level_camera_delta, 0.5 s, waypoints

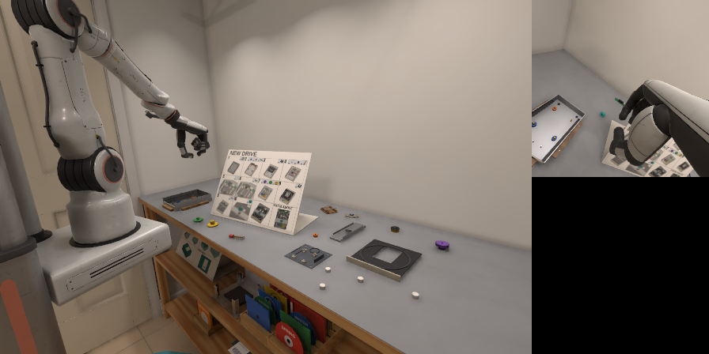R -316 172 1164, 5 100 8, 68 -10 73, 7, tips 24 46 155, 25 87 157, 9 62 105, -14 57 94, -30 55 84. Base. Camera 419, -2 23 97, 100 7 0

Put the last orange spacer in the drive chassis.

R653435389503480496500t500500500i500500500m500500499r500500500l500501499 B500500500
